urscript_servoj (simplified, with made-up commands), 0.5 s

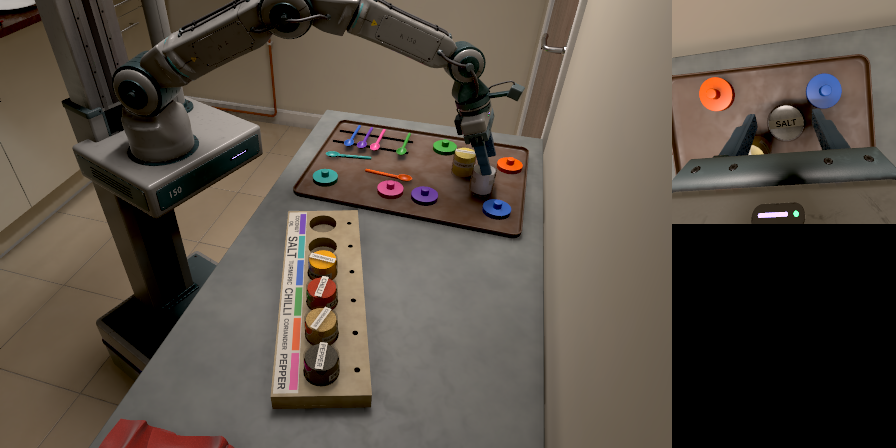R joints -23 56 14 59 -23 46 25, 719 358 84, 36 11 -93, 30 -95 0, 69. Torso joints 505. Base. Camera 1032 -592 679, -47 61 -63, 80 60 -1
servoj([-0.4039, 0.9735, 0.2492, 1.0366, -0.3989, 0.7963, 0.4343])
rq_move(96)
set_torso([0.505])
set_base([0.000, 0.000, 0.0000])

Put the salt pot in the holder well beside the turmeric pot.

servoj([-0.4053, 0.9971, 0.2403, 1.0484, -0.4035, 0.7577, 0.4411])
set_base([0.000, 0.000, -0.0004])
